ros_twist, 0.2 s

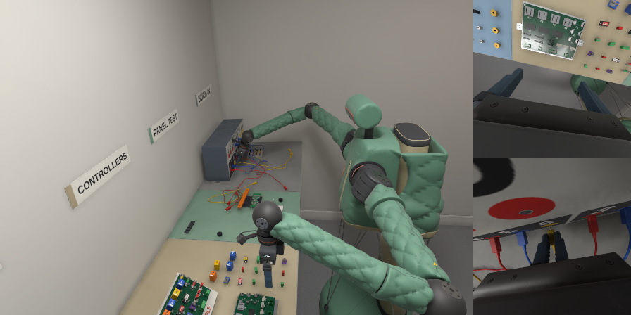R 831 -512 76, 42 0 -91, 0 -100 0, 11. L 456 699 256, 0 0 -100, 0 -100 0, 110. Base. Camera 341 1438 987, 23 -89 -40, -97 -20 -10

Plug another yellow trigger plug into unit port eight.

right_twist: {linear: {x: 0.000, y: 0.000, z: 0.000}, angular: {x: 0.00, y: 0.00, z: 0.00}}
right_gripper: {position: 0.000}
left_twist: {linear: {x: 0.000, y: 0.000, z: 0.000}, angular: {x: 0.00, y: 0.00, z: 0.00}}
left_gripper: {position: 0.110}
cmd_vel: {linear: {x: 0.000, y: 0.000}, angular: {z: 0.00}}
